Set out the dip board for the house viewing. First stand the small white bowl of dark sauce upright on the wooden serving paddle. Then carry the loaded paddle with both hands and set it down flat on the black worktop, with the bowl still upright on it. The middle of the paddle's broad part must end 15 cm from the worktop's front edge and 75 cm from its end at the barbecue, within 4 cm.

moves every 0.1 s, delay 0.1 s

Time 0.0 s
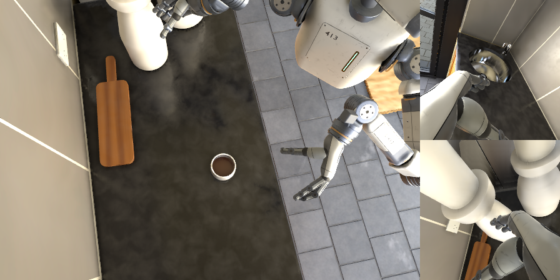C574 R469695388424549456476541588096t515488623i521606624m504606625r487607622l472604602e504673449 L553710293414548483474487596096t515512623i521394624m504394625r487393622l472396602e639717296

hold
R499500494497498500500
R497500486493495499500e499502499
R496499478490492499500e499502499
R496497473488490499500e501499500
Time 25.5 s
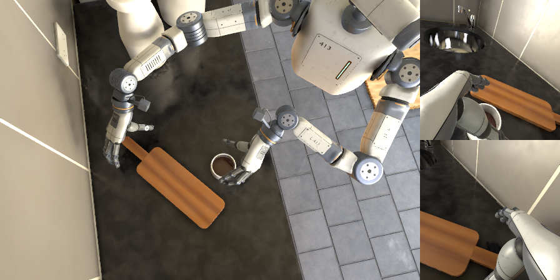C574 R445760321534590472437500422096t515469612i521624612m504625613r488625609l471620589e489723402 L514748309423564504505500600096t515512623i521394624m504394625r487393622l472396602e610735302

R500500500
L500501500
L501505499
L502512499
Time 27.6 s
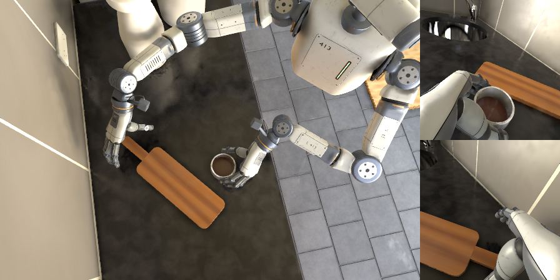C574 R445760321534590472437500422096t515469612i521624612m504625613r488625609l471620589e489723402 L514765309423564504505500600082t515502624i521406626m504404625r488404622l472403606e614743305

Li500499500m500505500r500505500l501509503
Lt500499500i500498500m500505500r500505500l501515504
Lt500495500i500503500m500501500r500505500l500506503
Lt500485501i500509501m500503500
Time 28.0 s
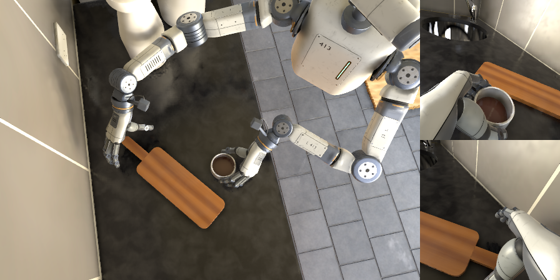C574 R445760321534590472437500422096t515469612i521624612m504625613r488625609l471620589e489723402 L514765309423564504505500600077t515499624i521406625m504408625r488410622l473414609e614743305

Lt501476500i500513501m500506500
Lt501475499i500513500m500507500r500503500
Lr500504500
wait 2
L500497500
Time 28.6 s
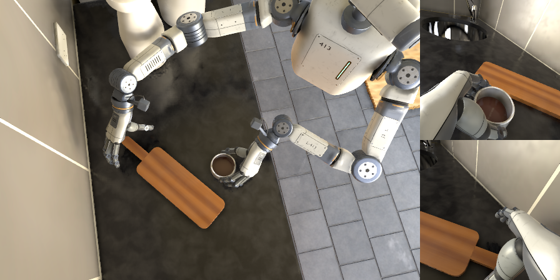C574 R445760321534590472437500422096t515469612i521624612m504625613r488625609l471620589e489723402 L514765309423564504505500600073t516496625i521409625m504408625r487412622l472411609e614743305

L500493499
L497488499500501500500
L492484498
L484482495500503501500
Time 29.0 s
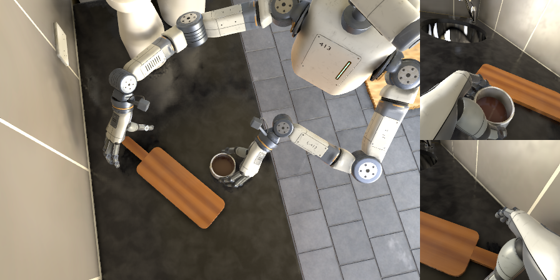C574 R445760321534590472437500422096t515469612i521624612m504625613r488625609l471620589e489723402 L513762309423564504505500600073t516496625i521409625m504408625r487412622l472411609e613742304

L475484492500505501500e485486498
L465488487500506500500e479484500
L456492485500507500500e473484505
L452494484500508500500e470485509
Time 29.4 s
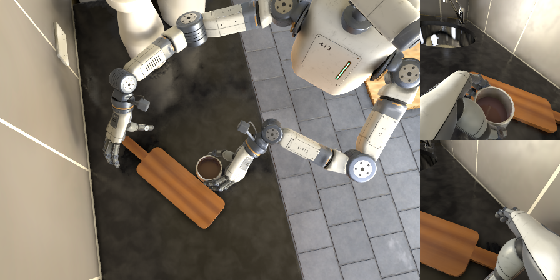C574 R445760321534590472437500422096t515469612i521624612m504625613r488625609l471620589e489723402 L501756305424564510513500599073t516496625i521408625m504408625r487412622l472411609e607737304

L452495484500508500500e468483512
L459497486500507501500e472485513
L467497489499506501500e474482512
L477498492499504500500e480484510
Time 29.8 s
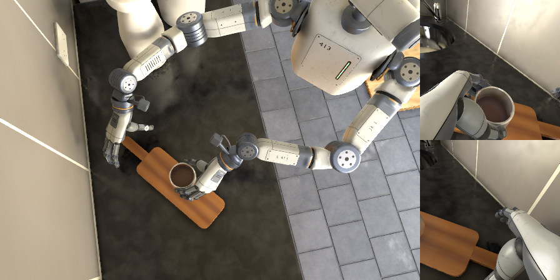C574 R445760321534590472437500422096t515469612i521624612m504625613r488625609l471620589e489723402 L481755299425564519524499597073t516496625i521408625m504408625r487412622l472411609e593730308

L485498495e487489508
Le494495504
L499499499
Lt499477498r501504500
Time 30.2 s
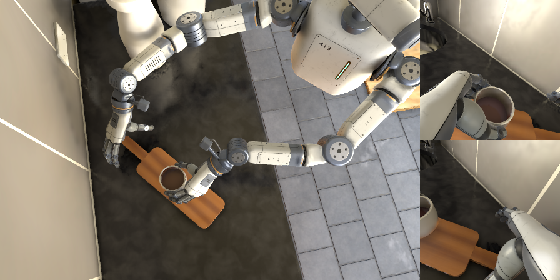C574 R445760321534590472437500422096t515469612i521624612m504625613r488625609l471620589e489723402 L476754297426564521527500596073t516496625i521408625m504408625r487412622l472411609e587725312

hold
L500501500
L500503500
L501506500t502476499e501499499
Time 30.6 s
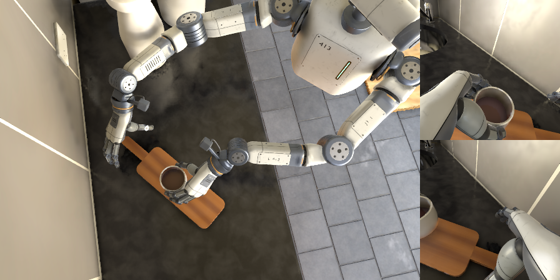C574 R445760321534590472437500422096t515469612i521624612m504625613r488625609l471620589e489723402 L476755297426564521527500596073t514496624i521409625m504408625r488412622l472411609e587725312

L502510500e502499498
L502513500e502503500
L502514501e501505501
L501511501
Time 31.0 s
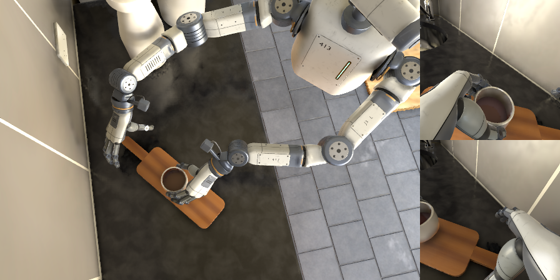C574 R445760321534590472437500422096t515469612i521624612m504625613r488625609l471620589e489723402 L477760297426564520527500596073t515496624i521409625m504408625r488412622l472411609e587725311

L501507500
L500504500
hold
hold
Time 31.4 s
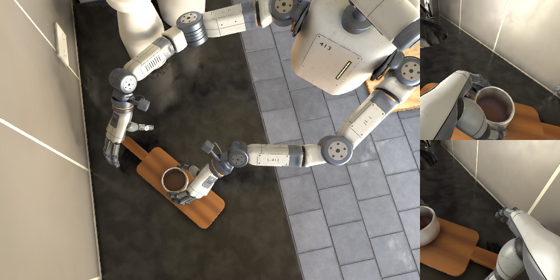C574 R445760321534590472437500422096t515469612i521624612m504625613r488625609l471620589e489723402 L477762297426564521527500596073t516496624i521409625m504408625r488412621l472411609e587727312

hold
Rt500502501i499497502m500493502r500498501
Rt501507505i497492506m500462504r500476507l500495505
Rt500513509i495486510m501432485r500436497l503460517
Rt499515509i495485509m502434466r502424471l507427500
Rt502512506i497488506m502460461r503446454l507430466
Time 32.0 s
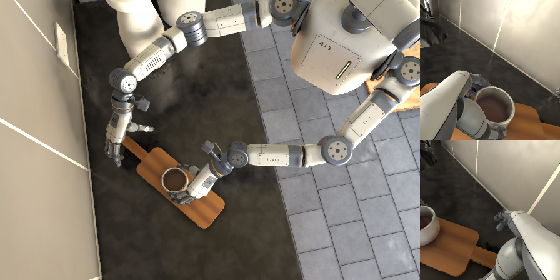C574 R445760321534590472437500422096t516476617i518617618m505583615r487594616l472608599e489723402 L477762297426564520527500596073t516496624i521409625m504408625r488412621l472411609e587727312

Rt500507503m501486476r502479465l504463456
Rr501496482l501493472
Rm500499496r500500493l501500490
Rt499505502i500495502r500500496 Lt500482500i499510501m500505500r500503500
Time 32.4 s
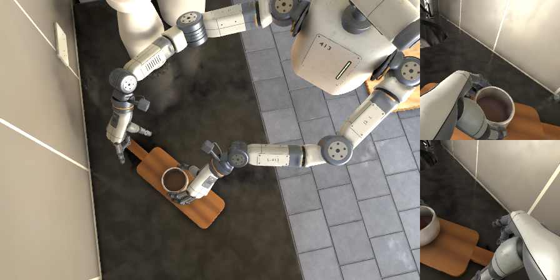C574 R445760321534590472437500422072t516488623i515606624m506544576r490541570l478539563e489723402 L477762297426564520527500596073t516496624i521409625m504408625r488412621l472411609e587727312

Rt500515501i500489502 Lt500494500i500503500m500502500r500501500
Rt500513501i500485500 Lt500501500i500499500m500499500r500499500l500499500
Rt500511500i500488496 Lt500503500i500497500m500497500r500497500l500497499
Ri500489489 Lt500505500i500495500m500495500r500495500l500495498
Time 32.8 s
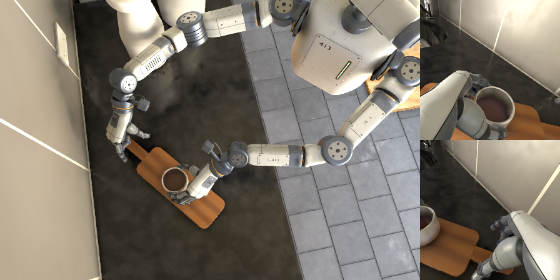C574 R445760321534590472437500422055t515499626i515594626m506543574r490540567l479539560e489723402 L477762297426564520527500596075t516498624i522408625m504407625r488412621l472411609e587727312

Rt500501497i500495492 Lt499516498i500489500m500486500r500485500l500487494
Rt501505493i500496492 Lt499513499m500489500
Rt500510486i500497493 L500500500
Rt500511493i500497500r500500499l500500499 Li499497500r500495500l499494497
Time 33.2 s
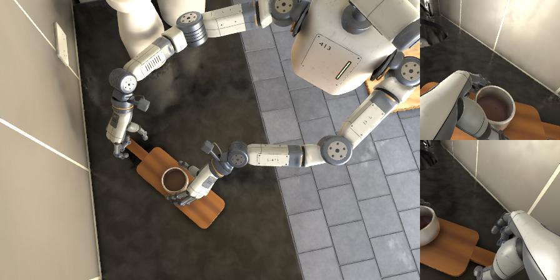C574 R445760321534590472437500422043t516506623i515583615m506543574r490540567l479539560e489723402 L477763297426564521527500596096t515512623i522397625m504395626r488398622l472402605e587727312

Rt500513500i502488496m500500497r500500497l500500498
Rt500499498i500499498m500501500r500500499l500501500 Lt500499501
Rt500500497i500500499m500500501
Rt500508494i501494497m500500499r500500499l500500499
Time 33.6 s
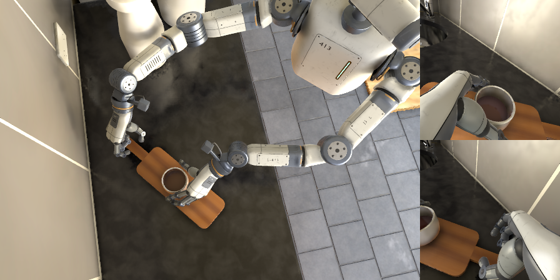C574 R445760321534590472437500422025t516519616i516574610m506544573r490540565l479539559e489723402 L477763297426564520527500596096t515513623i521395624m504394626r488393622l472396603e587727312

Rt500499498i500501499m500500501r500500501l500499500
Rt500503499i501495497m500500498r500500499l500500499
Rt500492498i499508501m500500501r500500501l501500501
Rm500500501r500500501
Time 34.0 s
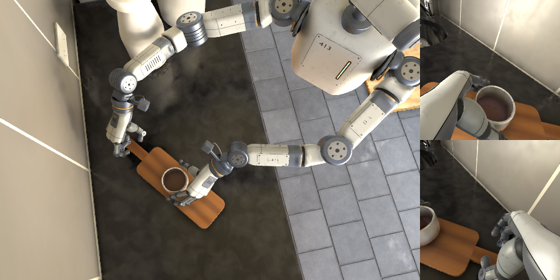C574 R445760321534590472437500422025t516519611i516574609m506544573r490540565l478539559e489723402 L477763297426564520527500596096t515512623i521395625m504394626r488393622l471396602e587727312

Rt500495498
hold
hold
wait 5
L503499499500501500500
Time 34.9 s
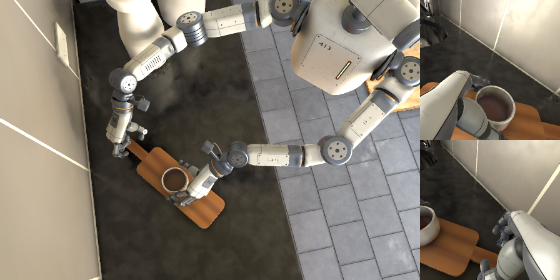C574 R445760321534590472437500422033t516514609i516580610m506544574r490540566l479539560e489723402 L477763297426564520527500596096t515512623i521395625m504394626r488393622l471396602e587727312

L508498498500502500500
L515496495500502500500
L522495492500503499500
L527495488500505499500
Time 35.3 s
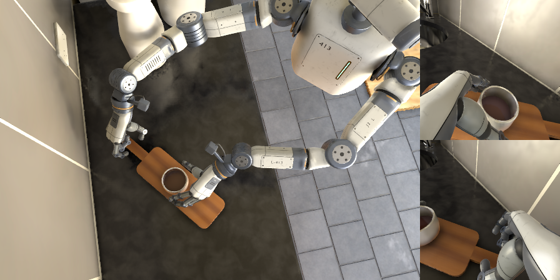C574 R445760321534590472437500422033t516514609i516580610m506544574r490540566l479539560e489723402 L480762296426564522529500596096t515512623i521395625m504394626r488393622l471396602e591727309

L531495482499507499500e533490476
L533497474499510498500
L532498469499512497500
L529499468499512497500
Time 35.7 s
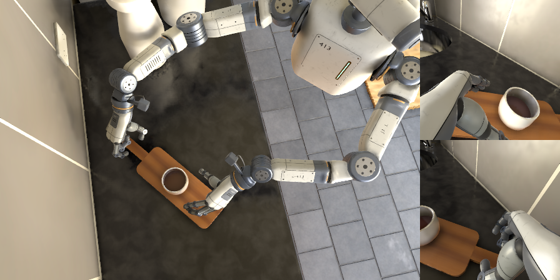C574 R445760321534590472437500422033t516514609i516580610m506544574r490540566l479539560e489723402 L494760288430566529538500592096t515512623i521395625m504394626r488393622l471396602e605724299

L526499469499511498500e519490491
L524500470498511498500e516498495
L524500471498511498500
L523500473499510498500
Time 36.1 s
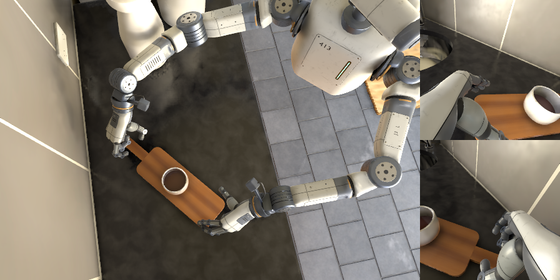C574 R445760321534590472437500422033t516514609i516580610m506544574r490540566l479539560e489723402 L506760275439569539554500584096t515512623i521395625m504394625r488393622l471396602e614719295

L517501481499508498500
L510501489499505499500
L504500496
hold
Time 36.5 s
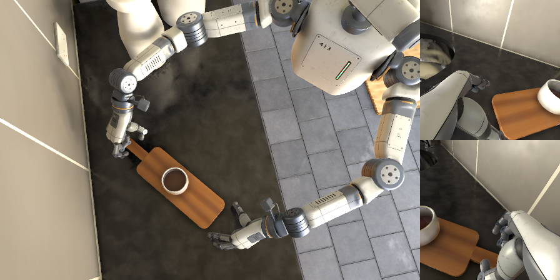C574 R445760321534590472437500422033t516514609i516580610m506544574r490540566l479539560e489723402 L513760267445570545563500578096t515512623i521395625m504394625r488393622l471396602e616722295

L500500500
hold
Lt499493501i501496498m500507500r500503500l501505503
L500500500t498487502i501502501m499510501r499510502l498508504
Lt498476503i502510503m499510501r497510502l497509504
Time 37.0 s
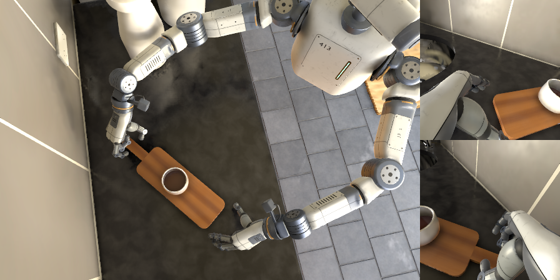C574 R445760321534590472437500422033t516514609i516580610m506544574r490540566l479539560e489723402 L514760267445571545563500577096t515508624i521395625m504398626r488395622l472399604e616722295

Lt499476502i501510503m498510500r496510502l498509504
Lt501480500i500510502m500510500r497510501l498509503
Lt501486499i500509502m501510500r498510501l498509503
Lt501491498i500508501m502510499r500510500l499509502
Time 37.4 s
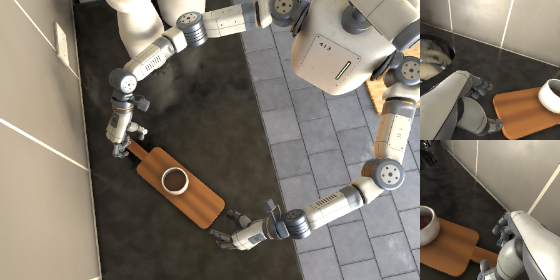C574 R445760321534590472437500422033t516514609i516580610m506544574r490540566l479539560e489723402 L514760267445571545563500577057t514481626i522408628m503411626r484409624l468411609e616722295

Li500507501m501510499r501510500l499509502
Lt501497499m500510498r501510500l499509501
Li499503500m500509498r501510499l500509501
Li500501500m500509498r501510499l501509501
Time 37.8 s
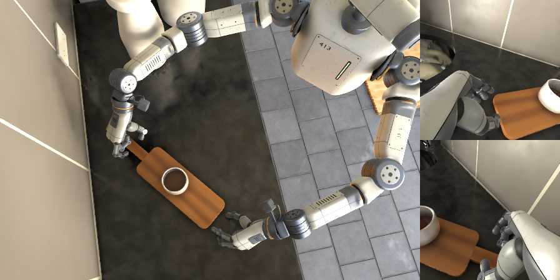C574 R445760321534590472437500422033t516514609i516580610m506544574r490540566l479539560e489723402 L514760267445571545563500577039t515474624i522416629m504424624r484422624l467423611e616722295

Li500501500m500509497r502510498l502508500
Li500502500m500509497r502509498l503508500
Li500501499m500509496r501509497l503508499
Re501504497 Li500501500m500508496r501509497l503508499
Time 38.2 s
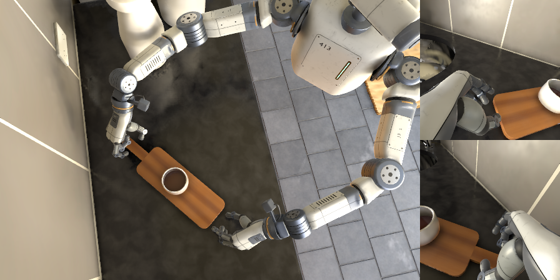C574 R445760321534590472437500422033t516514609i516580610m506544574r490540566l479539560e489723402 L514760267445571545563500577032t515473624i522418629m504435621r486434622l469433612e616722295

Re502508495 Li500503500m500508496r501509497l503508499
R500500500e503510493 Li500505499m500508495r501509496l504508498
Re504511493 Li500502499m501508495r501508496l504507498
Re504510493 Li500502499m501507495r501508496l503507498
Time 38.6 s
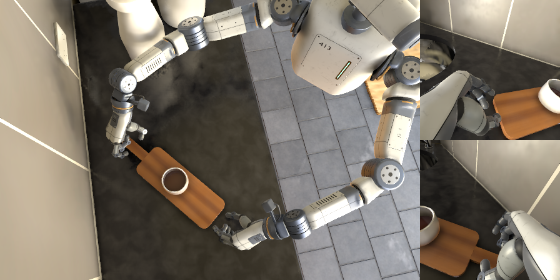C574 R445760321534590472437500422033t516514609i516580610m506544574r490540566l479539560e490726401 L514760267445571545563500577024t515473624i522423628m504446615r487446617l474444610e616722295

Re504509492 Li499504499m500507494r501508495l503507497
Re504509491 Li499505499m500507494r501508495l503507497
Re505509491 Li500505499m500506494r501507495l503507497
Li500504499m501506494r501507494l503507496
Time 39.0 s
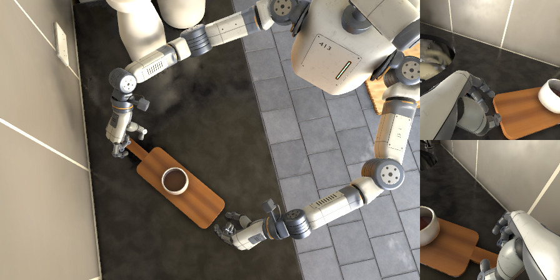C574 R445760321534590472437500423033t516514609i516580610m506544574r490540566l479539560e491730397 L514760267445571545563500577018t515473624i521426627m505455608r489456611l477453606e616722295

Li500504499m500506494r502507494l503507496
Li500503499m500505494r501507494l503506496
Lm500505493r501506494l503506495
Lm500505493r501506494l503506495
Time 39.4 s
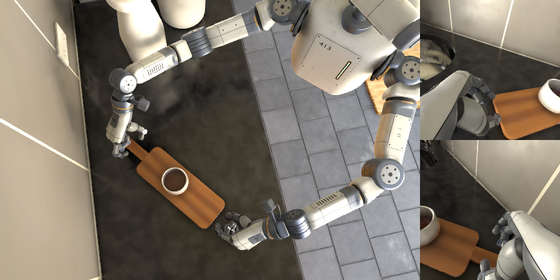C574 R445760321534590472437500422033t516514609i516580610m506544574r490540566l479539560e492731396 L514760267445571545563500577012t515473624i521431626m505462600r490465604l480462601e616722295

Lm500504493r501506493l504506495
R500502500 L500502500m500504493r501505493l503505495
R500507499 L500505501m500504493r500505493
R502514498 L499509502500501500500m500503493r500505493l502501497
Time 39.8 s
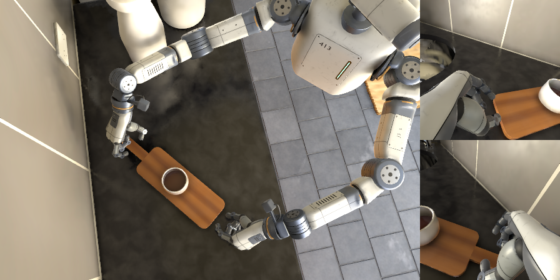C574 R445761321534590472437500422033t516514609i516580610m506544574r490540566l479539560e492731396 L514761267445571545563500577009t515473624i521431625m505468590r492472596l481469595e616722295

R504521496 L498515502m500503493r500504493l503501497
R504526496 L498519502m500502493r501503494
R503528497 L499521502m500501495r500502495l503500498
R502525498500499501500 L499518501m500500496r500501495l503500498
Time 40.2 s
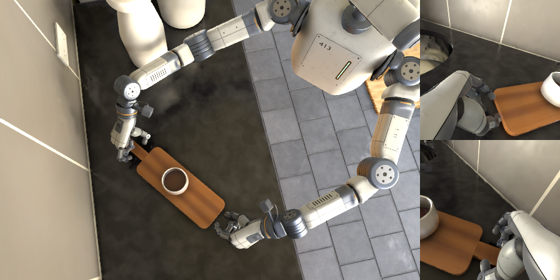C574 R446770319534590472437500422033t516514609i516580610m506544574r490540566l479539560e494735396 L513767268446571545564500577007t515474624i521431625m505471581r492476589l482471591e615726296

R501520499 L500515500m500499497l502500498
R500515499500500500500 L500511500m500499497r500501496l503500498
R500509500 L500506500m500499497r500501496l503500498
R501508501 Lm500499497r500500496l503500498
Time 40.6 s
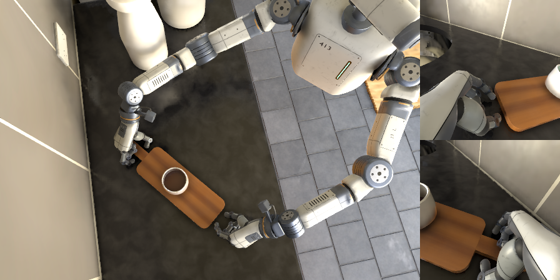C574 R447777319534590472437499422033t516514609i516580610m506544574r490540565l479539560e495737395 L513773268445570545564500577008t515474624i521431625m505470577r492477585l482472588e613730298

Lm500499497l503499498
Lm500499498r500500497l502499498
Rr500500502 Lm500498498r500500497l502500498
Lm500498498r500500497l503500497
Lm500498498r500500497l503500497
Rr500501502 L499501499m500498498r499499497
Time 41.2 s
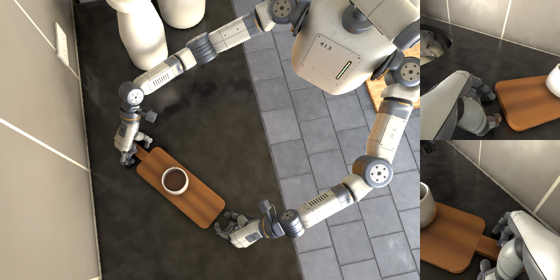C574 R446777319533590472437498422033t516514609i516580610m506544574r490540565l479539560e495738395 L513773268445570545564500577009t515474624i521431625m505467572r492476579l482473584e613730298

Lm500498498l502500497
Rr500501503 Lm500498497r499499498
L499501500r500499497l502500497
Lm500498497
Lr500499497l503499497
Lm500498498
L499502500m500498498r499499498l502499497
L499504500m500498498r499499498l502500497
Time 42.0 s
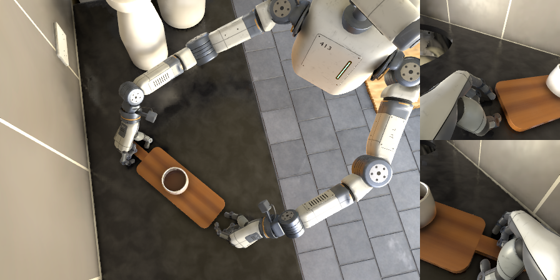C574 R446777319532590472437498422033t516514609i516580610m506544574r490540566l479539560e495738395 L513773268445570545564500577012t515474624i521431625m505462566r492474572l482473578e613730298

Rr500501503 Lt499500500m500498498r499499498l502500497
Lr500499498l502500497
Lt496500500r500498498l502499497
Lt495500501l502499497
Rt501504498i501495498r500500502 Lt494501501r499497497l502499496
R500505501t501505498r500500501 Lt494501501r499497496l502499495
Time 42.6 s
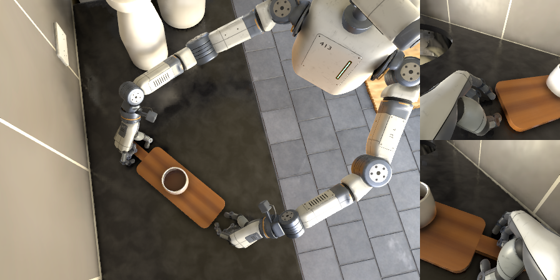C574 R447777319532590472437498422033t516514609i516580610m506544574r490540566l479539560e495738395 L513773268445570545564500577013t516474624i521431625m505460564r492472568l482473573e613730299

R500502501 L499504500t494501500l501499495
Rt500503499i500495500r499500500 Lt494501499r499497497l501499496
Rt500504499i500495500r499500500 Lt495501497r499497497l501498496
Ri500495500r500501500 L500505500t495500496r499497497l501498496
